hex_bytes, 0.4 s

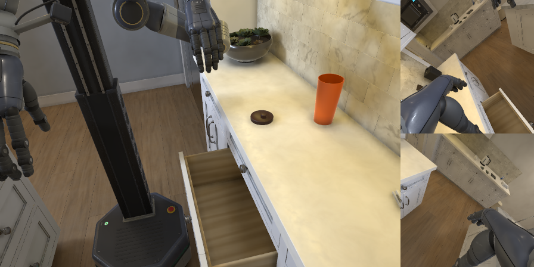R -287 245 345, 0 100 0, 19 0 -98, 96, tips 15 -12 123, 21 106 124, 4 106 125, -13 107 122, -28 104 102. L -26 255 685, 0 100 0, -19 0 98, 96, tips 15 12 123, 21 -106 124, 4 -106 125, -13 -107 122, -28 -104 102. Camera 1498, -5 58 81, 100 9 0

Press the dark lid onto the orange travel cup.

8007FA7FC8008008000008008008008008008008008008008008008008008008007EA8518987FA806774000800800800800800800800800800800800800800800800
